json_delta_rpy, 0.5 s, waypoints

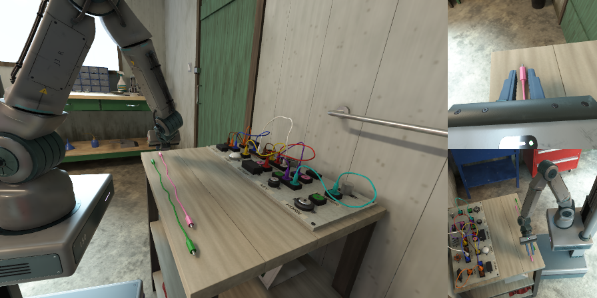R 337 301 47, -16 76 -63, 98 21 0, 18. Base. Camera 386 -521 318, 24 92 -31, 97 -23 7

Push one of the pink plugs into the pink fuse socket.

{"arm": {"position": {"x": -3.5, "y": 15.0, "z": -32.6}}, "base": {"forward": 0.1, "left": 0.0, "turn_left": 0.0}}
